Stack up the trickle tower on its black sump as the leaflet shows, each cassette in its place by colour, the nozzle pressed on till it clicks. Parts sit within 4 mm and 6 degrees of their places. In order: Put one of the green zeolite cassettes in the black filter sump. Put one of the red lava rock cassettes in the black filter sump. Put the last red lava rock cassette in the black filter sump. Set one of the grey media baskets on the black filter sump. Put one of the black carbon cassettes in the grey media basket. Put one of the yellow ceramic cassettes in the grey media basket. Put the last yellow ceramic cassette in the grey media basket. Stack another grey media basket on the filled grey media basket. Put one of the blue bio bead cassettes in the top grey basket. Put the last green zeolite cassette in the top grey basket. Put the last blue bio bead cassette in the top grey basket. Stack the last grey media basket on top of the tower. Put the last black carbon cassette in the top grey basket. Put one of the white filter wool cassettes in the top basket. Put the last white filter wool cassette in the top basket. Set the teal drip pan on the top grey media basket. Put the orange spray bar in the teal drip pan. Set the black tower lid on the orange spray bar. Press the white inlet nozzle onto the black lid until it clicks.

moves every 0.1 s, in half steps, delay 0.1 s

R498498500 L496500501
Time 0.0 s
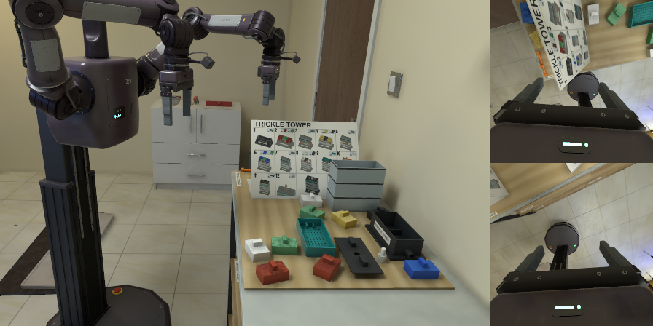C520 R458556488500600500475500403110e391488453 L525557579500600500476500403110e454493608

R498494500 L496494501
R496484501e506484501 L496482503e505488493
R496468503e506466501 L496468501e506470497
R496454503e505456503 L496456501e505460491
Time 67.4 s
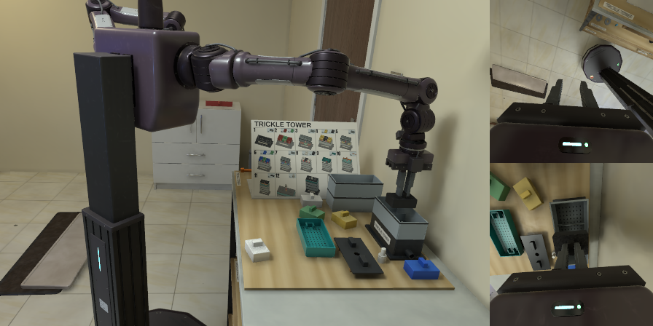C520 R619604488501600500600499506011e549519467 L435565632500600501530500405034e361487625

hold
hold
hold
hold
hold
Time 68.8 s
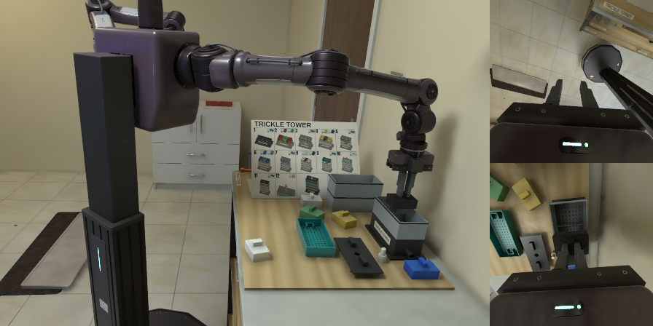C520 R619606488500600501600500505011e550519469 L435565632500600501530501405034e361487625

R498536500
R498534500
R496534499
R496528499
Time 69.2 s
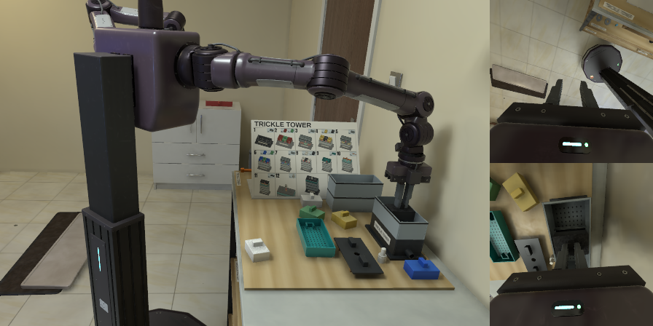C520 R620614488500600500600500505011e551522472 L435565632500600501530501405034e361487625

R496520501
R496510503e502500512
R496502501e504496510
hold
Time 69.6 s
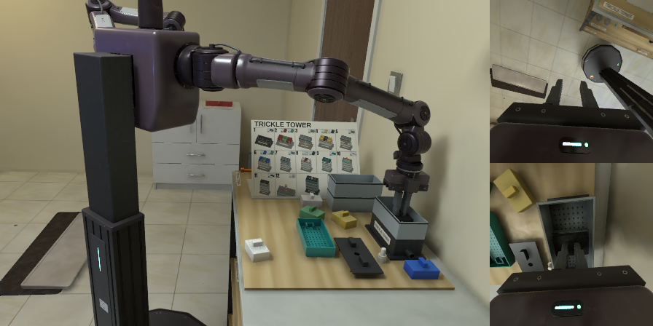C520 R619620488500600500600500505011e551524473 L435565632500600501530501405034e361487625

hold
hold
hold
R496498501500500500523
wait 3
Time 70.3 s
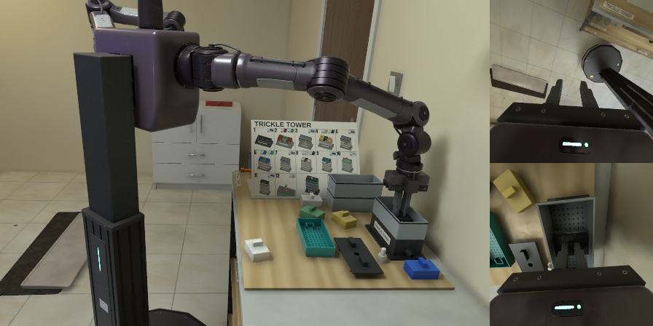C520 R620620488500600500600500505011e551523473 L435565632500600501530501405034e361487625

hold
hold
R496492499
R496472499
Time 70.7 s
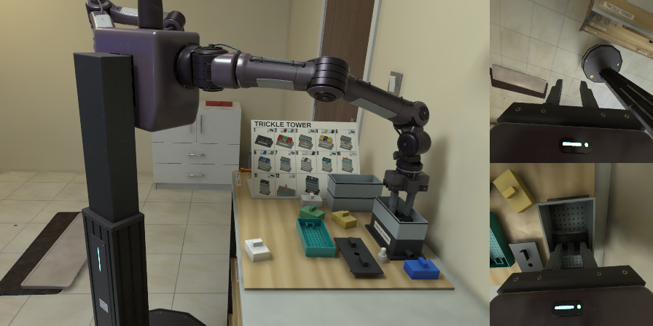C520 R620620488500600500600500505034e551523473 L435565632500600501530501405034e361487625

R494450501
R489444516500488500500
R479446532500474500500
R469448554500458500500
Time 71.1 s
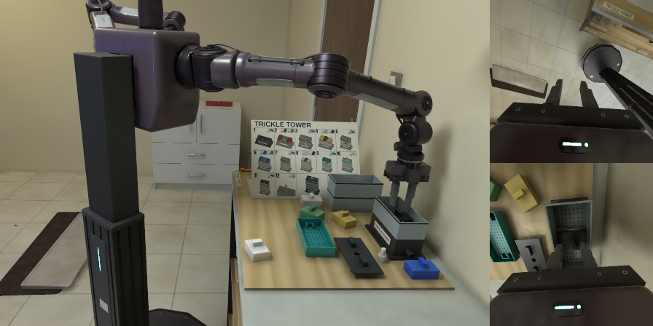C520 R619612489500600500600500509034e550520470 L435565632500600501530501405034e361487625

R461452570500446500500
R457458578500440500500
R455460581500438500500
R455462583500438500500
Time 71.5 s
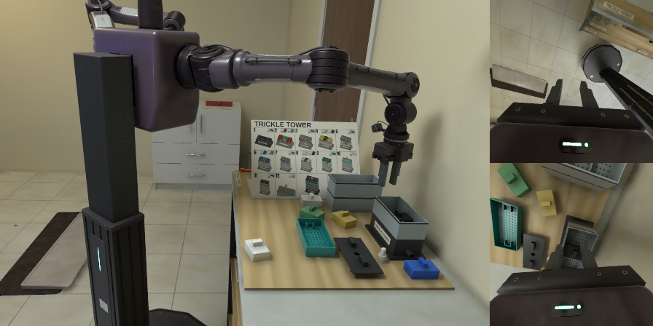C520 R611601504500600500589500546034e549517468 L435565632500600501530501405034e361487625

R455462583500438500500e509476531
R455462581500438500500e507472531
R455462583500438500500e509472539
R455464581500438500500e507468543
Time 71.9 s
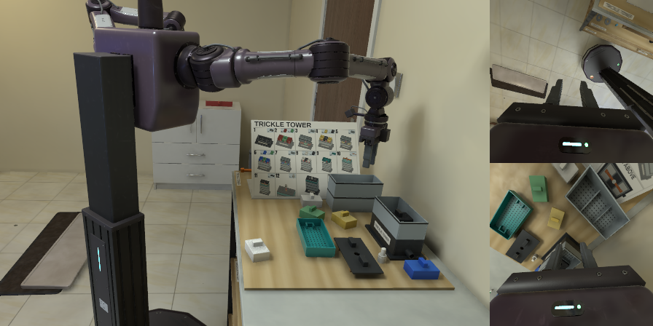C520 R602593522501600500557500582034e550513472 L435565632500600501530501405034e361487625

R455462583500438502500e506466550
R455462581500438502500e505468554
R455462583500438500500e504470558
R455462583500438500500e498462561
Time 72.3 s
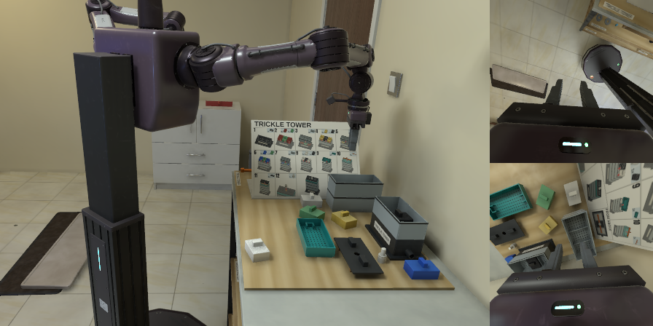C520 R593585541500600500511500599034e551506481 L435565632500600501530501405034e361487625

R455464581500438500500e493454566
R455462581500438500500e491462566
R455462581502438500500e486460571
R455462581502438502500e478456575
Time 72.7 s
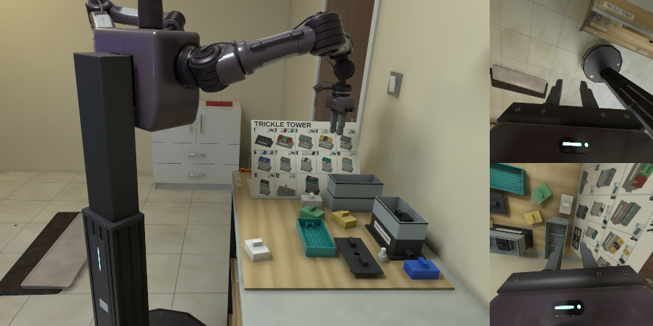C520 R583577560501600499463501593034e550497494 L435565632500600501530501405034e361487625

R457462580500438500500e475462577
R457462580500438500500
R455464581500438500500
R455464581500438500500
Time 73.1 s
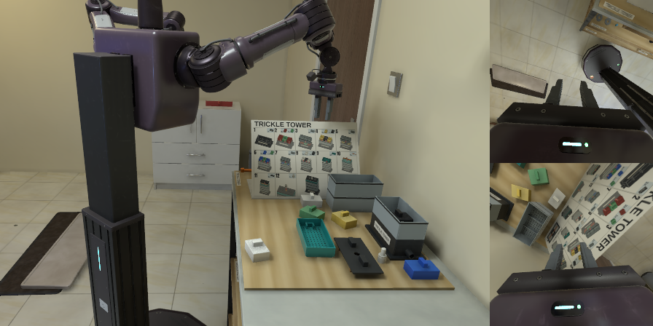C520 R574569578500600500424501565034e544488510 L435565632500600501530501405034e361487625

R457466580500438500500
R457470580500438500500
R455476581502438500500
R457490580502440500500
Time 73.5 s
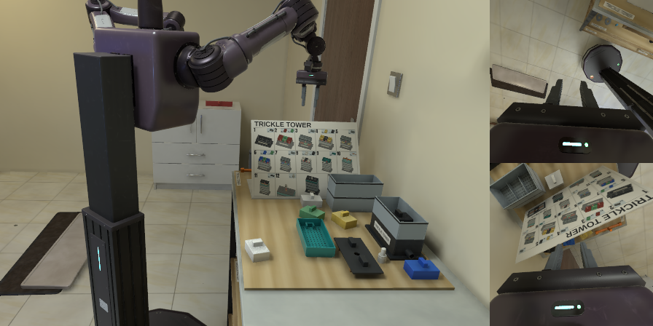C520 R564562597501600499402501522034e535484527 L435565633500600501530501405034e361487625

R459506578500442500500
R466528563500448500500
R476552547500456500500
R488584524502476502500
